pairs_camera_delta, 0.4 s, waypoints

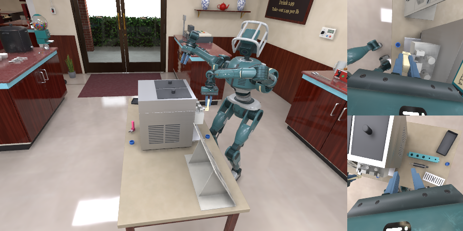R 77 -418 1556, -38 89 27, -55 -45 71, 33. L 240 -79 1391, -4 93 37, -100 -3 -4, 13. Base. Camera 944, 3 -85 -52

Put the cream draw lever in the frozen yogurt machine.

R: position x=+0 y=+0 z=+0 | L: position x=-10 y=-3 z=+3 rotation rx=+0.2 ry=-5.6 rz=-3.4 grip=-13 | base forward=+0 left=+0 turn_left=+0.0
